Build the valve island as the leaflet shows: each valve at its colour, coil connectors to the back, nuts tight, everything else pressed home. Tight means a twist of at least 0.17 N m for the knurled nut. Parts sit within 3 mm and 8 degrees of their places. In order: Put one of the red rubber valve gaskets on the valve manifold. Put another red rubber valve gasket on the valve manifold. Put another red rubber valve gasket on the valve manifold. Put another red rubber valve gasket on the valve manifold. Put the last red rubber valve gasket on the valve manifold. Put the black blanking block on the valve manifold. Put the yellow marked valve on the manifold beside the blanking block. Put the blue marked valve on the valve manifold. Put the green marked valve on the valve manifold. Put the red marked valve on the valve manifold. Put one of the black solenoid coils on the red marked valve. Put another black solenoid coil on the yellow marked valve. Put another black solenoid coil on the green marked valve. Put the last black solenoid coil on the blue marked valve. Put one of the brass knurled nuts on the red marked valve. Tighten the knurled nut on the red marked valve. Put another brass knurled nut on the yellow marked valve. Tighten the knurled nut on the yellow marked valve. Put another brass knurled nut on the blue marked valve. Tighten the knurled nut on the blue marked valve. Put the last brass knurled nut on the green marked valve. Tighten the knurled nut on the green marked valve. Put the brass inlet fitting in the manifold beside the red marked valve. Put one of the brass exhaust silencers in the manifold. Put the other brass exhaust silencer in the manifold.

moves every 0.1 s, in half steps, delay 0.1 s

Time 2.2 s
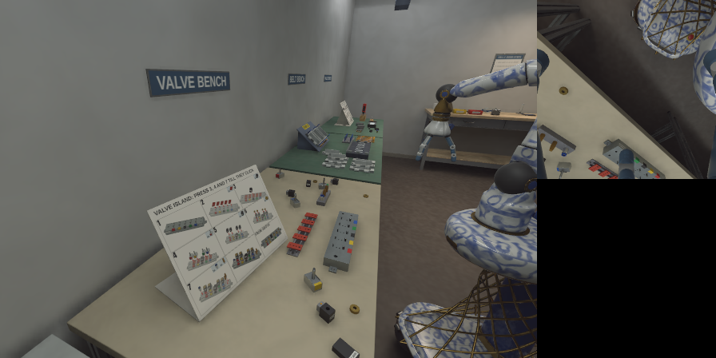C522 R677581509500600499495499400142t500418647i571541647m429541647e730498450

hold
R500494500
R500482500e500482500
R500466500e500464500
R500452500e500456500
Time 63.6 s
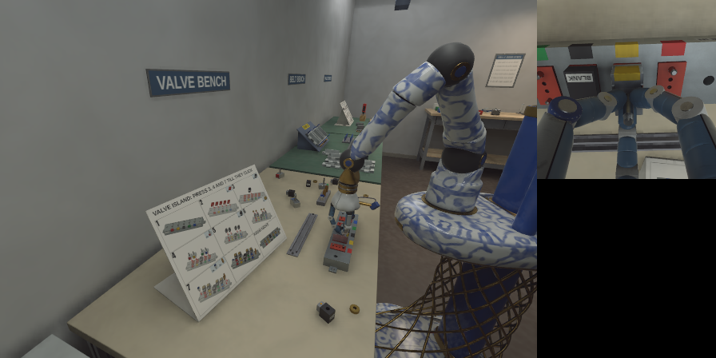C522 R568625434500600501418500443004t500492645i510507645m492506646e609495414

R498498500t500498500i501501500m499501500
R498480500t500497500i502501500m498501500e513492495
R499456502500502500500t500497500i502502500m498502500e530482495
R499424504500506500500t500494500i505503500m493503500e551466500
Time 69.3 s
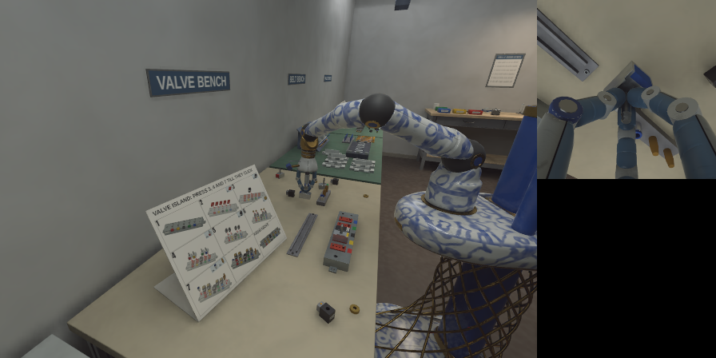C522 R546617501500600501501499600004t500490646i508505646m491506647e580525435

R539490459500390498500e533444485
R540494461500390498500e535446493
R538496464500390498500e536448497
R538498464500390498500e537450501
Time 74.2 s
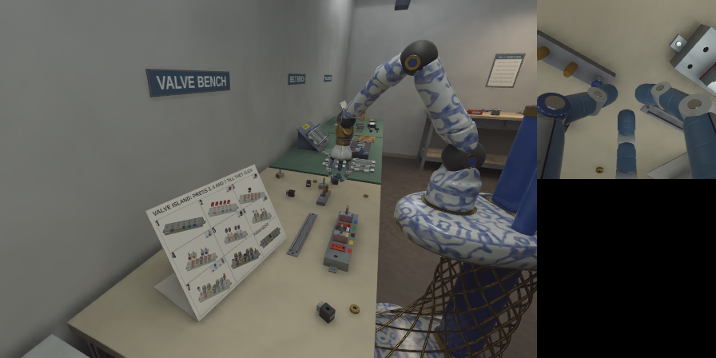C522 R580606509499600498464498407020t500482646i516509646m484509647e612489454

R496516623502520500500
R496520623502520500500
R497526620502518500500e467568576
R496532616502516500500e474576577
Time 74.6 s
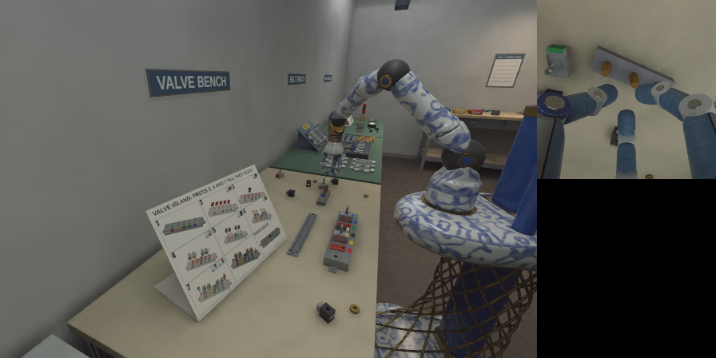C522 R579610535500600498451499413020t500482646i516509646m484509647e603501470

R496542608504512499500e482578577
R497548594504510501500e491574570
R496548565502508501500
R498542533
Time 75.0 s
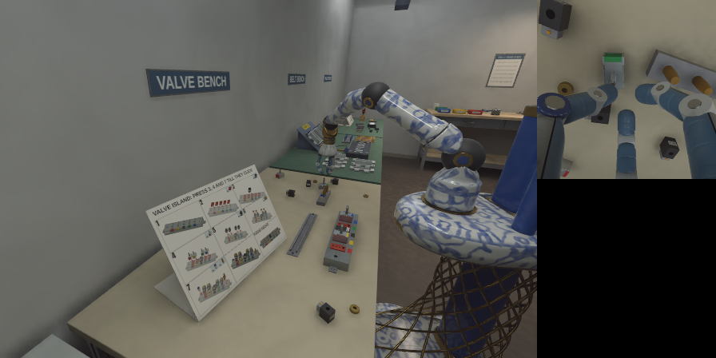C522 R579619557502600499444500417020t500482646i516509646m484509647e599518486

R499526513
hold
R498500500
hold
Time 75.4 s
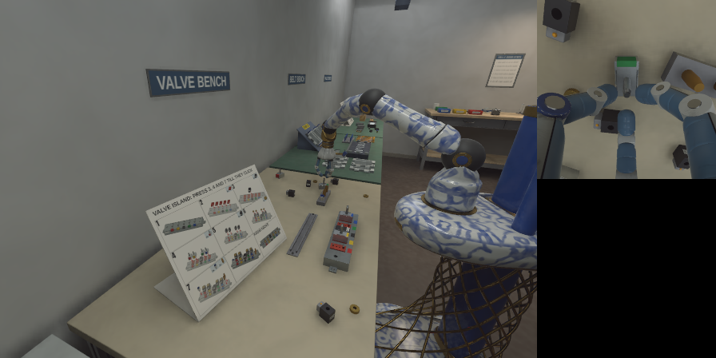C522 R578623559501600499443500418020t500482646i516509646m484509647e599524491

hold
R496506499
R494516500
R496526501
R500530500
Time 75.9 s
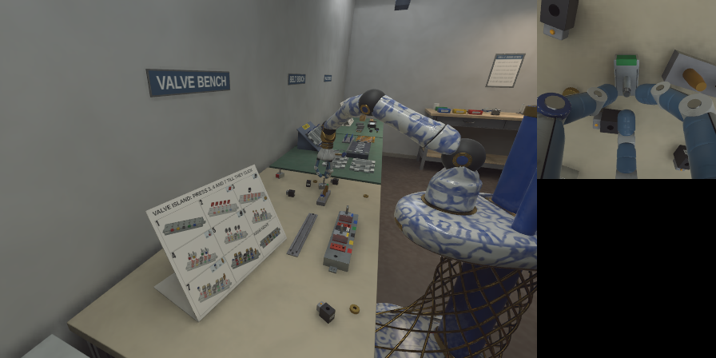C522 R578625559501600499443500418020t500482646i516509646m484509647e598525491

R500530500
R500528500
R500522500
R500514500
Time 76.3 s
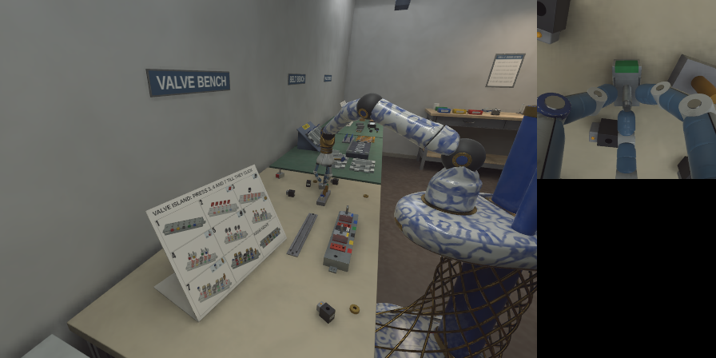C522 R577631560501600499443500418020t500482646i516509646m484509647e598528493

hold
hold
hold
Rt500504500i496498500m504498500
hold
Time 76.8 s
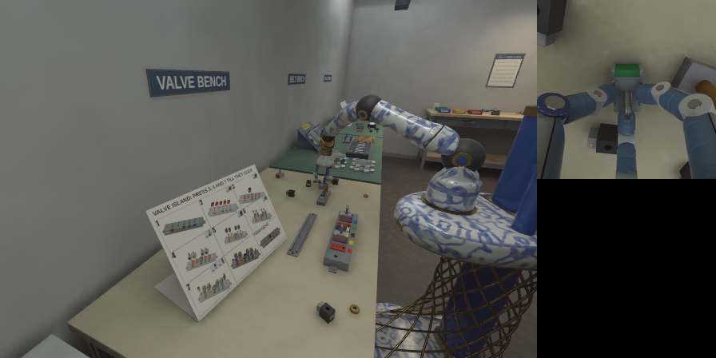C522 R577633560501600499443500418020t500482646i516509646m484509647e598529493

Rt500504500i496498500m504497500
Rt500504500i496497500m505497500
Rt500504500i496497500m505497500
Rt500504500i496497500m505497500
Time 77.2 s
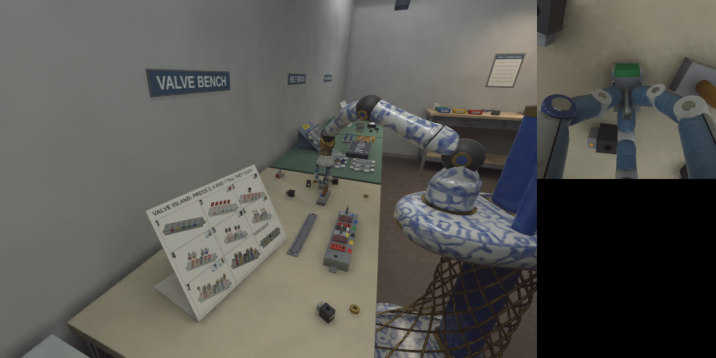C522 R577633560501600499443500418011t500486646i512507647m488507647e598529493

R500502500i501500500m505497500
Rt500501500i498499499m501499499
Rt500504498i494496497m505497497
Rt500507496i489494494m509495494
R501490498t500505497i491495496m507496496
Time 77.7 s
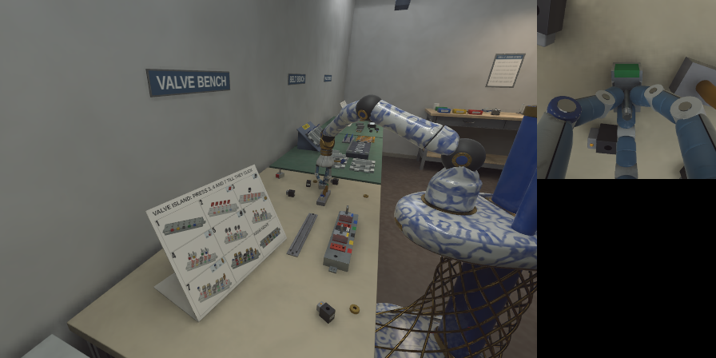C522 R577633560501600499443500418006t500489647i511506647m492504647e598529493

R500470498
R500442494500502502500
R500414485500504500500i493495496m507497496e504448468
R499398471500506500500t500506497i492495495m508497495e504438451
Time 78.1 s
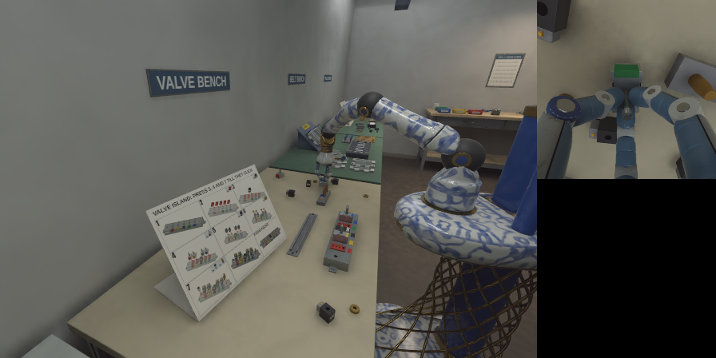C522 R577627559501600500442500418005t500489646i509506647m492504647e598525491

R496394451500506500500t500507497i491494495m509496495
R499402430500506498500i490494494m510496495
R501414411500508498500
R499440395500510498500
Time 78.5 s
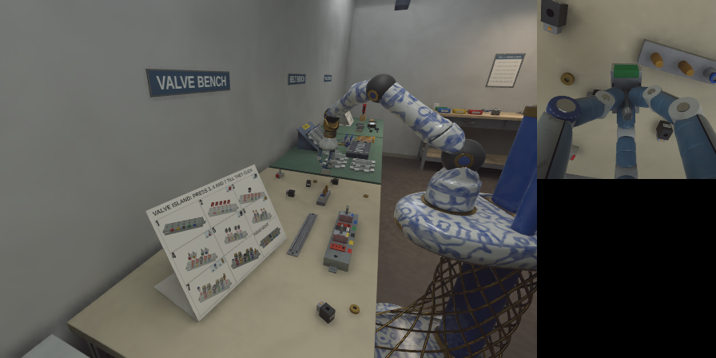C522 R577606549500600501439501421004t500489646i510505647m492504646e601509478

R498466385498510499500t500507496e517440411
R499486379498510499500e519450413
R498496375498510499500e527456417
R497498373498510499500e534460421
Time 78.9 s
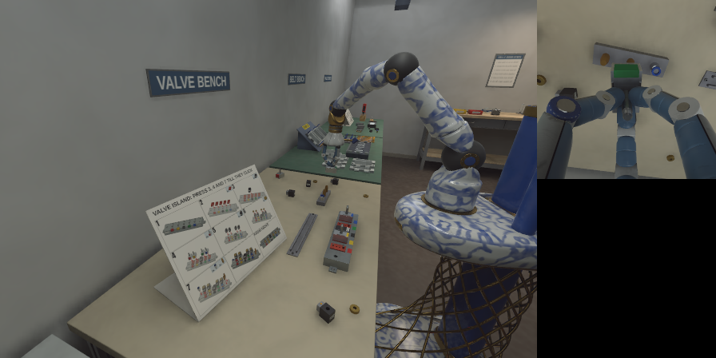C522 R577597525500600501433501426004t500489646i510505647m493504647e605495459

R497498373498510499500e537464427
R497500373498510499500
R498500375500510498500
R498500375500510498500
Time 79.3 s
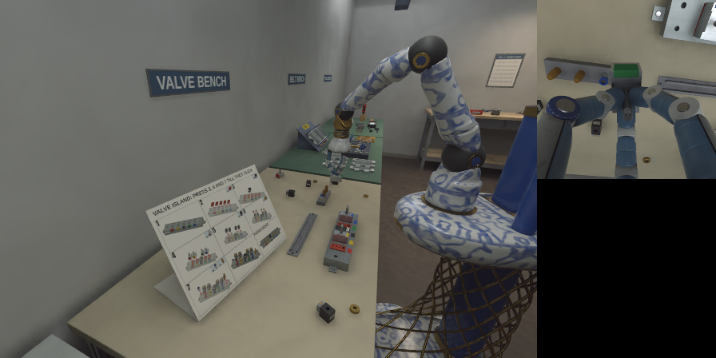C522 R577597498500600501428500431004t500489646i510505647m493504647e614487444

R500502374498510499500
R499518379498510499500e530490455
R499544387498508499500e503504454
R497568406498506500500e476516461
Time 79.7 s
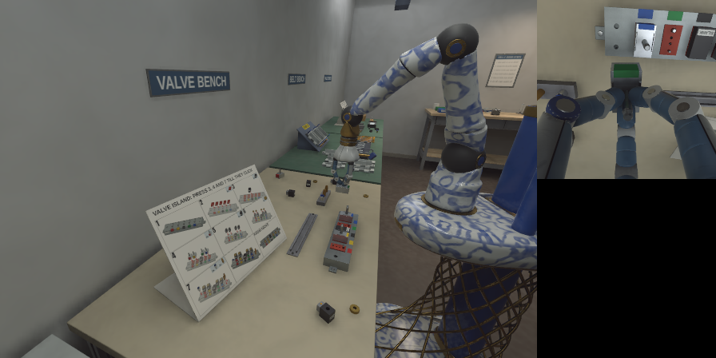C522 R577599472501600501423501436004t500489646i510505647m493504647e624482433

R499584430498506500500
R500582457
R501566479498502500500
R500542494
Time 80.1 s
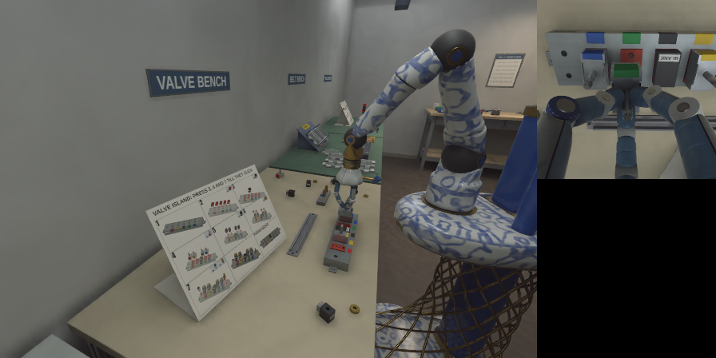C522 R576615456501600501420501440004t500489646i510505647m493504647e615488426

R500518500
hold
R500498500500502500500
Rt500507497i490493494
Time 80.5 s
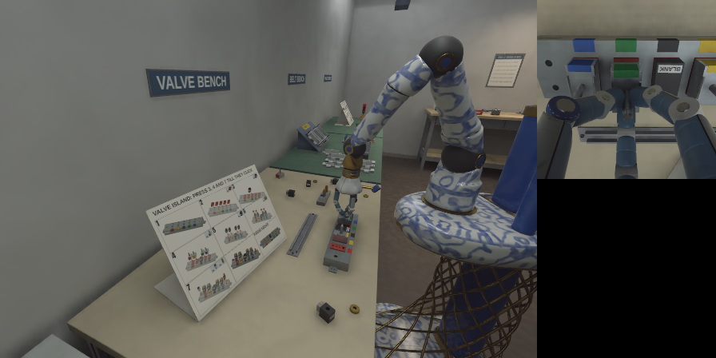C522 R577621455501600500420501440004t500489646i510505647m493504647e611490427

hold
R500500502
R500500502499498502500
R500502502497494503500
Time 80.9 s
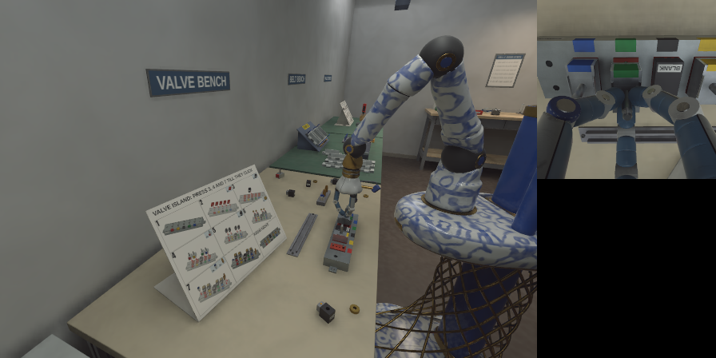C522 R576621456501600500420501441004t500489646i510505647m493504647e611490426

R500504502494494501500
R500506500496498501500
R500508500
R502510500
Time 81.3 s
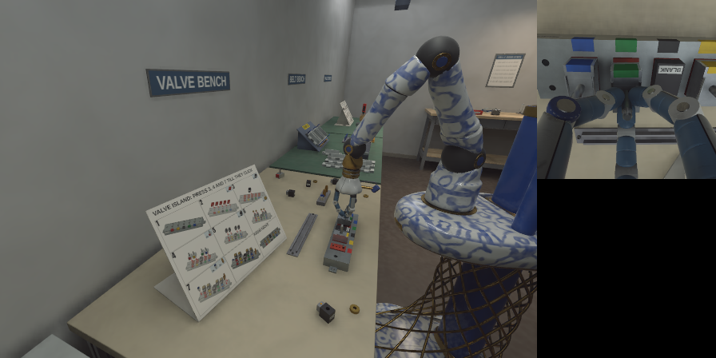C522 R576622456500600498421498438004t500489646i510505647m493504647e610490429

R502512500
R500514500
R500514500
R500516500
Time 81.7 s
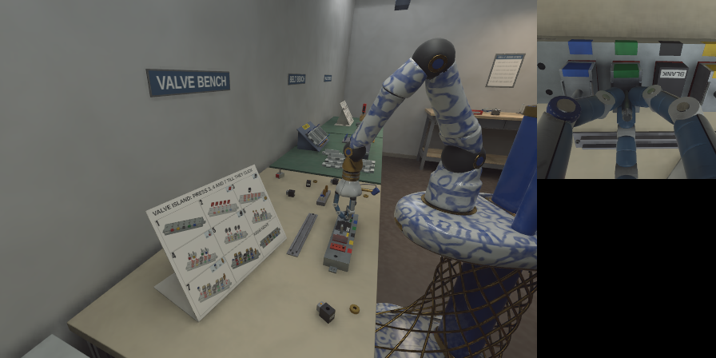C522 R577624456500600498421498438004t500489646i510505647m493504646e608491430

R500520500
R500520498i490494494m509495494
R498520499
hold
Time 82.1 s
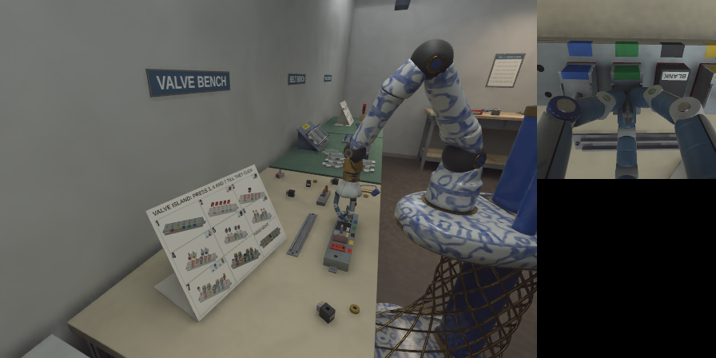C522 R577625456499600498421498438003t500491645i509506646m493505646e608492431

hold
R498514499t500504499i492495497m507496497
R498510499t500501500i497498499m503498499
R498506499t500499500i501500500m499500500
R498500499t500499500i501501500m499501500
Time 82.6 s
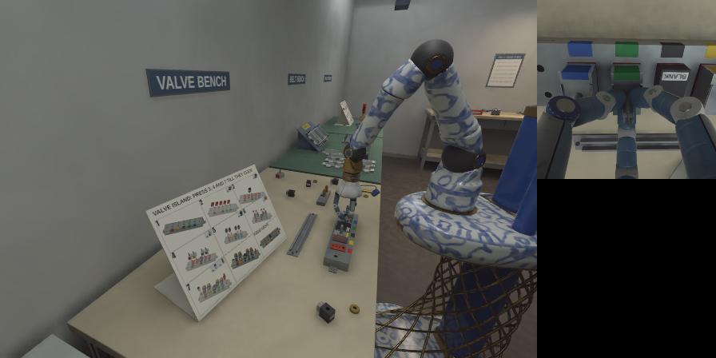C522 R577625456499600498421498438004t500490645i509506646m492505646e608492431

R498488500t500498500i502501500m498501500
R498474500502500500500t500498500i502502500m498502500
R500454498t500496500i504502500m495503500e533480477
R500442500504500499500t500494500i504502500m494503500
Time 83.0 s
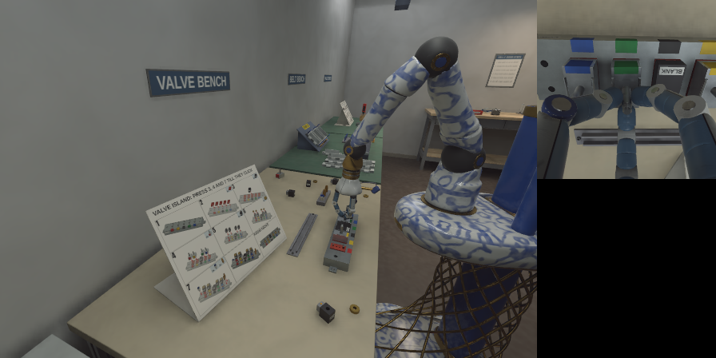C522 R576621456500600498421499438010t500487645i512507646m490506646e610490430

R500444500t500495501
R500452500503500497500
R500472500
hold
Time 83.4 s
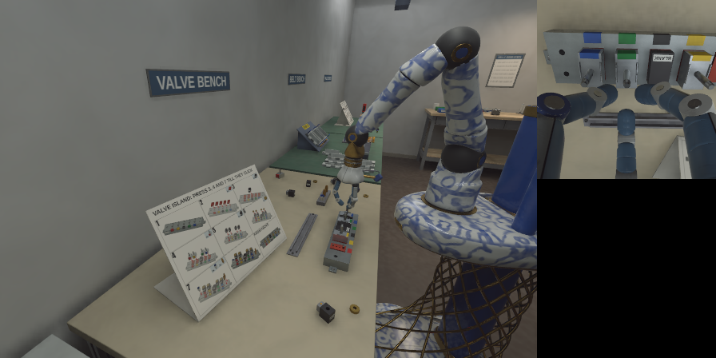C522 R577610456500600500421500438020t500482646i515509646m485509646e619485426

hold
R500500502
hold
B501493505
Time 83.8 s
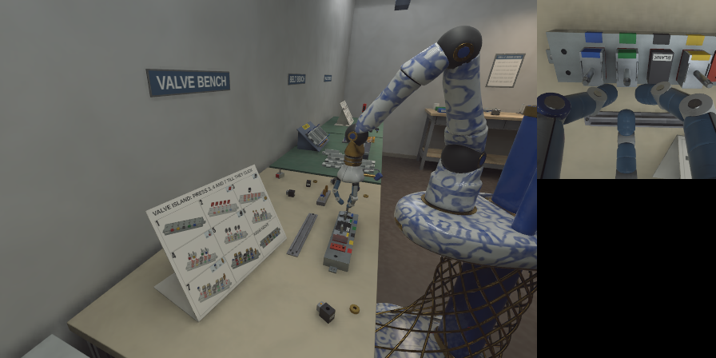C522 R577610456501600500421501438020t500482646i516509646m485509646e620485426

B503480512
B505467520
B507457526
B508450531
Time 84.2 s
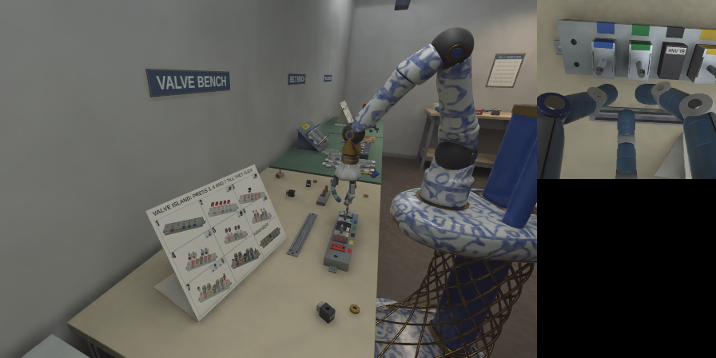C522 R575610462501600501424501435020t500482646i516509646m485509646e620485432

B509446534
B509446533
B508451529
B506460524
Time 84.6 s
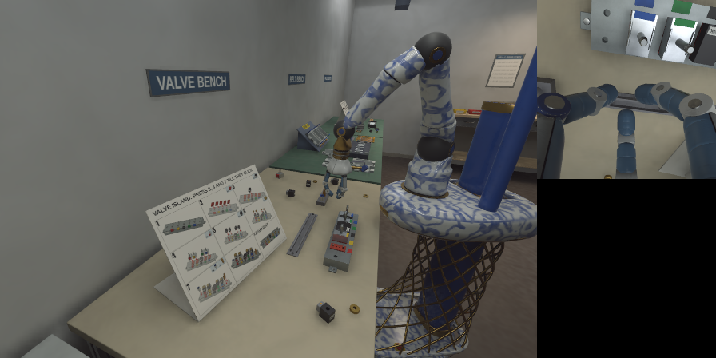C522 R570610475501600501431501428020t500482646i516509646m485509646e618485449

B504473517
B502487509
hold
hold
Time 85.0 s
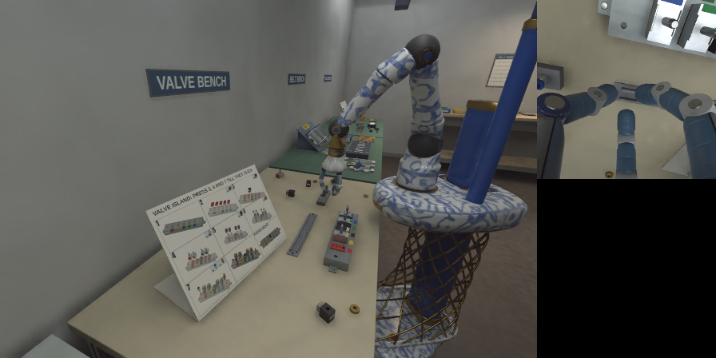C522 R568610480501600500434501425020t500482646i516509646m485509646e616485459

hold
hold
hold
E499501
